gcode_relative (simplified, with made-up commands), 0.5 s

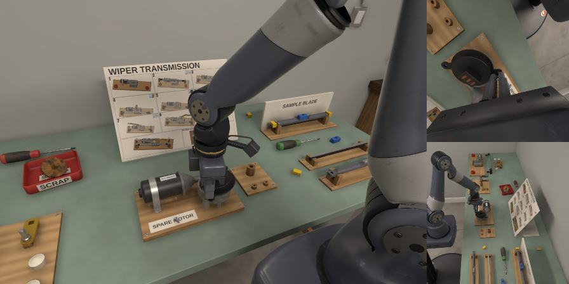R 339 186 951, 0 0 -100, -96 27 0, 7. Base. Camera -22 348 1359, 75 -35 -56, -40 -92 4

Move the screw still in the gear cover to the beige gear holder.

G91 G1 X-0.3 Y0.3 Z8.5 A-0.1 B0.0 C-9.0 S0.2
